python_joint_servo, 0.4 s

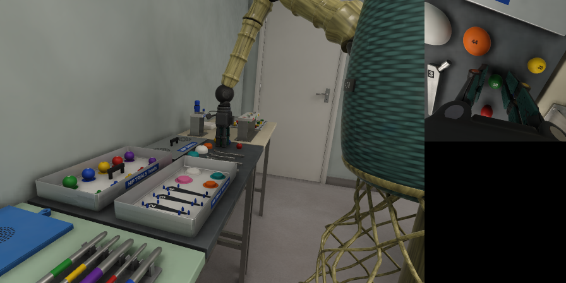R joints 136 38 -13 116 -58 -20 28, 550 -517 22, -1 0 -100, -15 -99 0, 40. Torso joints 705. Base. Camera 403 613 320, 17 -95 -25, -98 -18 4
arm.servo_j([2.380, 0.666, -0.222, 2.026, -1.011, -0.346, 0.491])
arm.gripper.move(0.040)
torso.move(0.705)
base.move(0.000, 0.000, 0.000)

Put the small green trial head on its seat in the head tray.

arm.servo_j([2.377, 0.655, -0.227, 2.029, -1.015, -0.335, 0.500])
arm.gripper.move(0.023)
